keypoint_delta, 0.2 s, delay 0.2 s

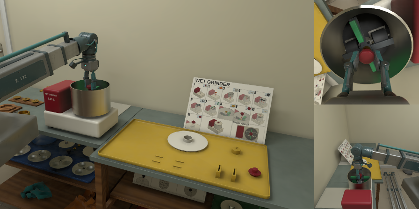R -318 414 1254, 0 100 0, -78 0 62, 38. Base. Camera 654, 2 37 93, 100 -5 0

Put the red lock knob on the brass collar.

R500501500461500517539500483 B500500500
